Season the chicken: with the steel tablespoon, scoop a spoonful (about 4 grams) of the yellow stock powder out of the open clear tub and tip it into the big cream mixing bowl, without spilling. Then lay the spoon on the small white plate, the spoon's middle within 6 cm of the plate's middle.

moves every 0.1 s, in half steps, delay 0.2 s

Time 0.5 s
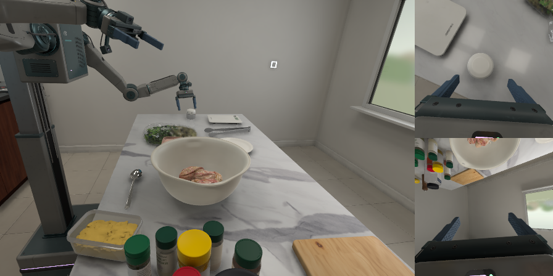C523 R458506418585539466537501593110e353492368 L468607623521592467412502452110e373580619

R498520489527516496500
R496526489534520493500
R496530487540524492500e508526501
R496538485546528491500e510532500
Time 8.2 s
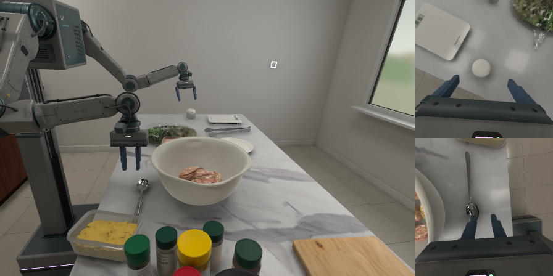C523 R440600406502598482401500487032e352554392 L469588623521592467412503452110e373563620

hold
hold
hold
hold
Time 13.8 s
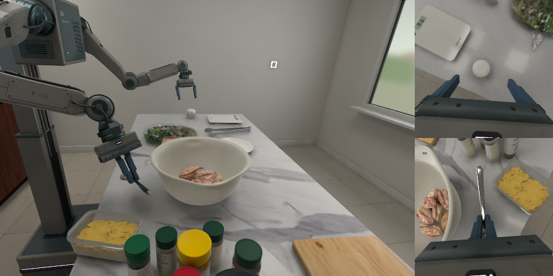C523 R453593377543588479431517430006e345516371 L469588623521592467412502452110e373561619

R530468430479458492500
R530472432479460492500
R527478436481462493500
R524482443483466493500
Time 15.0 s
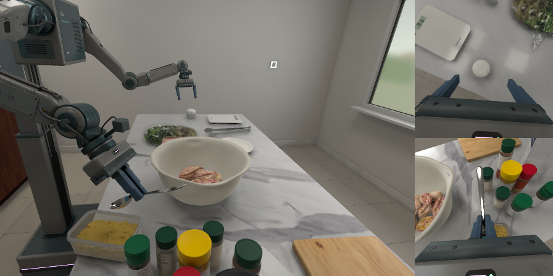C523 R466586350563577487484496401006e347512370 L469588623521592467412502452110e372561619

hold
R498496500
hold
hold
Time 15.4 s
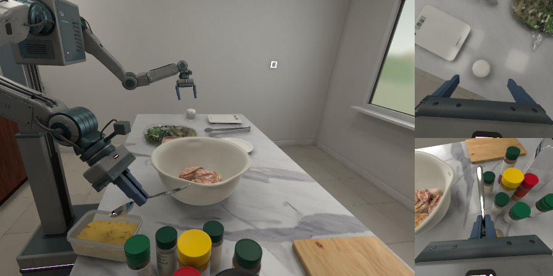C523 R468586348565575489492493401006e348515371 L469588623521592467412502452110e372561619

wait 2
R482510501499500492500
R467522501498500486500
R453534500497500481500
R451536500499500480500
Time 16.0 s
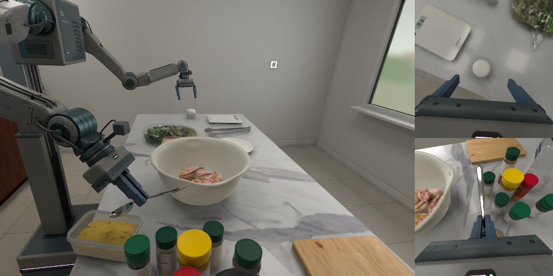C523 R466588348567573489492492401006e346514370 L469588623521592467412502452110e373561619

R453534500499500484500
R459530501500500488500
R463528504
R467526505500500500500
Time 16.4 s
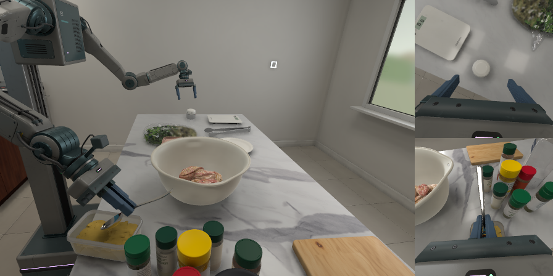C523 R459595347574566488491493401006e342511369 L468588623521592467412503452110e372561619

R467524505499500506500
R467524503500500512500
R467524503501500520500
R469524503501500529500
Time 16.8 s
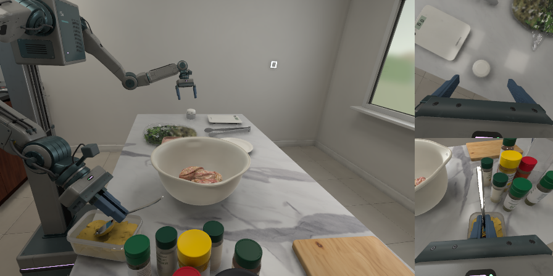C523 R454600348573567488491492401006e340512369 L469588623521592467412502452110e373561619

R481516503500500536500
R491510503501500541500
R500500502501500543500
R504492503501500543500
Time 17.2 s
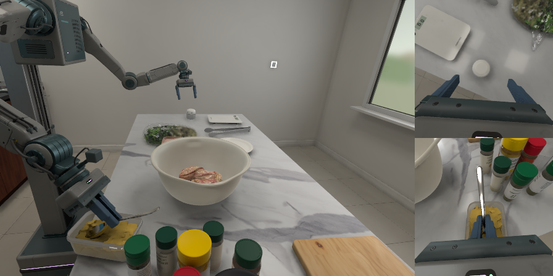C523 R451604348559580489493491401006e341514370 L469588623521592467412503452110e373561619

R504484503501500543500
R506482503501500543500
R504480503501500543500
R504478503501500543500
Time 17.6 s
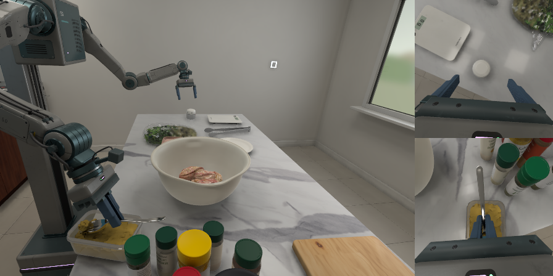C523 R452603347537592490495491401006e347523373 L469588623521592467412503452110e373561619

R506472503501500543500
R506468503501502541500
R503474505499502528500
R499484504499500516500
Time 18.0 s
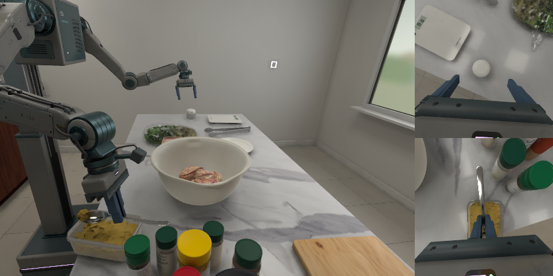C523 R453599347514599491497491400006e360532381 L469588623521592467412503452110e372561619

hold
hold
hold
R498496502
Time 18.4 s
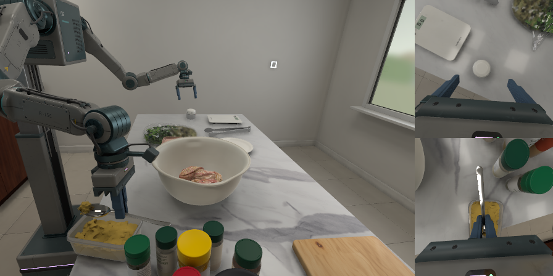C523 R454597348507599491498491400006e364534383 L469588623521592467412503452110e372561619

hold
hold
R506492501499502484500
R516486501499502467500
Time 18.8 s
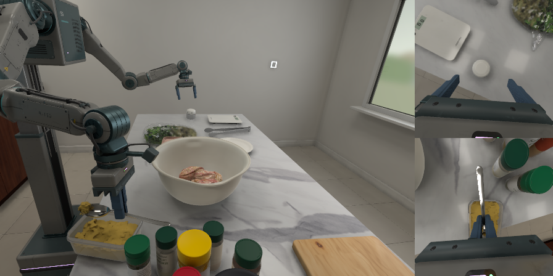C523 R454597348507599491498491400006e365534383 L469588623521592467412502452110e372561619

R520480499499502455500
R524478502500500451500
R524478502500500451500
R528478503500500451500
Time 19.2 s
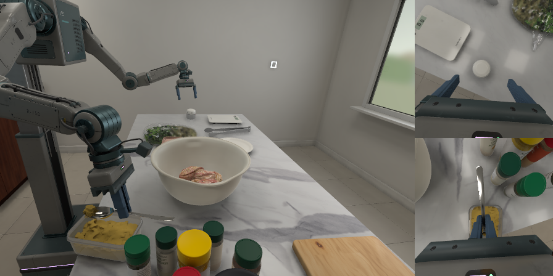C523 R457596347527596490495491401006e356528377 L469588623521592467412502452110e372561619

R528478503498500451500
R524478502498500451500
R512486502498500451500
R498494502500500451500
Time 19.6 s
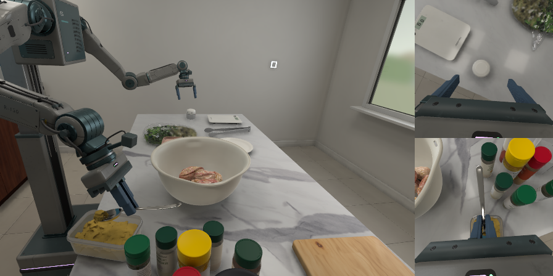C523 R463593347555583489492492401006e348520372 L469588623521592467412502452110e373561619

R482506501499500455500
R471516503500500464500
R467522503500500476500
R467526503500500488500
